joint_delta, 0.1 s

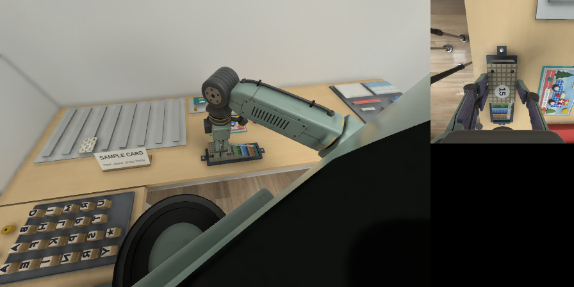R joints 113 99 -74 137 107 -94 -39, 455 -213 878, 1 0 -100, 91 -42 1, 55. Torso joints 605. Base. Head -33 55. Camera 216 -39 1323, 47 -31 -82, -55 -83 0

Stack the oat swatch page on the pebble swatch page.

R500495489504488504501492 B500500500
